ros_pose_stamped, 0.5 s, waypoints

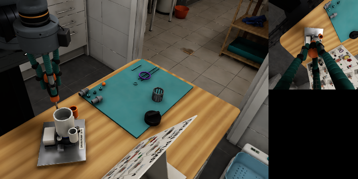R 394 51 236, 0 3 -100, -16 99 3, 31. Base. Camera 880 -180 672, -47 60 -65, 74 67 8
pose: {position: {x: 0.3944, y: 0.0514, z: 0.2356}, orientation: {x: 0.081, y: -0.997, z: -0.015, w: 0.001}}
gripper: {position: 0.0308}
base: {forward: 0.0000, left: 0.0000, turn_left: 0.000}

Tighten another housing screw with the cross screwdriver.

pose: {position: {x: 0.3918, y: 0.0515, z: 0.2345}, orientation: {x: -0.477, y: -0.879, z: -0.010, w: -0.006}}
gripper: {position: 0.0183}
